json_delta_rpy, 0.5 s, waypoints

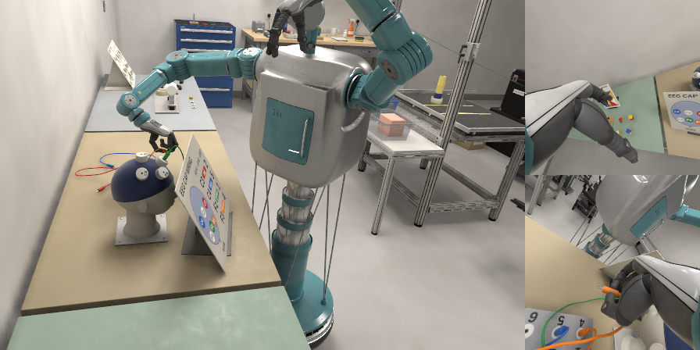R 352 -374 164, -4 18 -98, -53 83 18, 2, tips 18 34 106, 19 57 108, 7 45 63. L 428 194 646, 0 0 -100, -100 0 0, 96, tips 15 12 123, 21 -106 124, 4 -106 125. Base. Camera 1191 763 793, -70 -56 -45, -65 75 8

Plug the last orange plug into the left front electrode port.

{"right": {"position": {"x": 68.4, "y": 45.4, "z": 43.7}, "rotation": {"roll": 6.3, "pitch": -30.0, "yaw": 15.5}, "grip": 0.00, "thumb": {"thumb_x": 0.3, "thumb_y": 3.0, "thumb_z": -1.1}, "index": {"index_x": 0.7, "index_y": -4.4, "index_z": -2.8}, "middle": {"middle_x": 0.0, "middle_y": 0.1, "middle_z": 0.0}}, "left": {"position": {"x": 0.1, "y": 0.0, "z": 0.0}}, "base": {"forward": 0.0, "left": 0.1, "turn_left": 0.0}}
